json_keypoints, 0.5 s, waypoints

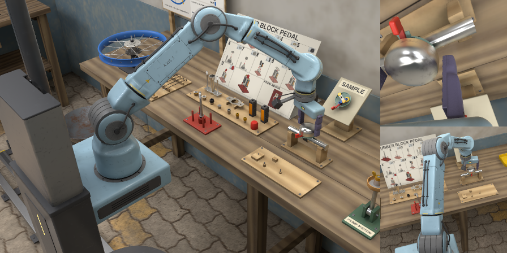R 580 -305 914, 0 0 -100, 23 97 0, 70. Camera -431 -1065 1768, 49 66 -57, 77 -63 -7
{"arm": {"points": [580.4, -305.3, 1034.3, 569.9, -348.3, 914.1, 590.6, -261.2, 914.5]}}

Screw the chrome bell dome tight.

{"arm": {"points": [544.6, -318.8, 1035.2, 580.5, -345.1, 915.2, 508.8, -291.6, 915.3]}}
